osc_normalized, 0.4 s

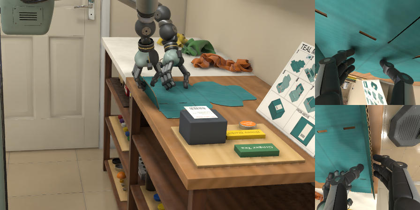R 489 -39 940, 13 21 -97, -99 1 -13, 17, tips 0 -18 144, 23 22 147, 0 17 146, -23 21 147. L 635 48 907, 9 -56 -83, 92 36 -15, 61, tips 0 40 145, 23 -39 147, 0 -39 147, -23 -39 147. Base. Camera 72 -1895 1489, 23 92 -32, 97 -22 5

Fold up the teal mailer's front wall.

[-0.029, 0.003, -0.005, 0.000, 0.000, 0.000, 0.79, 0.000, 0.027, 0.000, 0.000, 0.000, 0.000, 0.000, 0.024, 0.001, 0.000, 0.000, 0.000, 0.000, 0.000, 0.000, 0.000, 0.000, 0.000, 0.00, 0.000, 0.001, -0.007, 0.000, 0.000, 0.000, 0.000, 0.000, 0.000, 0.000, 0.000, 0.000, 0.000, 0.000, 0.000]
